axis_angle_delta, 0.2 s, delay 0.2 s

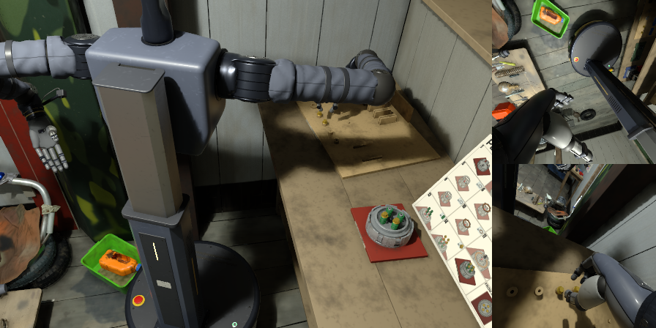R 480 -392 886, 0 0 -100, -3 100 0, 11, tips 15 28 124, 15 66 125, 6 44 74, -10 41 66, -21 39 60. L 12 377 912, -63 -77 -9, -1 -11 99, 96, tips 15 12 123, 21 -106 124, 4 -106 125, -13 -107 122, -28 -104 102. Base. Camera -802 -437 1798, 70 19 -69, 25 -97 -1

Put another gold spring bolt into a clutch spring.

right position: 0.1 0.0 -0.4; rotation: -0.14 -0.97 -0.19 0.4; gripper: 1.1; thumb: -0.1 0.0 0.0; index: 0.0 0.0 0.0; middle: 0.0 0.0 0.0; ring: 0.0 0.0 0.0; little: 0.0 0.0 0.0
left position: -0.1 0.0 0.0
base: 0.0 0.0 0.0
